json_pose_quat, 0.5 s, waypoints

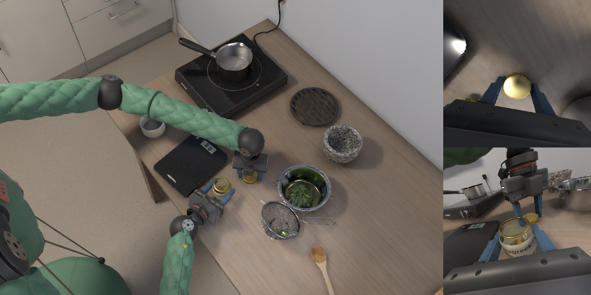R 703 -178 42, 92 32 -20, 33 -94 0, 60. L 811 -184 12, 0 0 -100, 70 -71 0, 58. Camera 317 -824 1450, 28 46 -84, 82 -58 -4
{"right": {"position": [0.703, -0.178, 0.042], "rotation": [0.106, -0.765, -0.128, -0.622], "gripper": 0.060}, "left": {"position": [0.811, -0.184, 0.012], "rotation": [0.001, 0.925, 0.379, 0.000], "gripper": 0.058}}

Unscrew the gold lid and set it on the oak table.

{"right": {"rotation": [0.103, -0.766, -0.131, -0.621], "gripper": 0.050}, "left": {"position": [0.811, -0.185, 0.028], "rotation": [0.002, 0.925, 0.379, 0.000], "gripper": 0.072}}
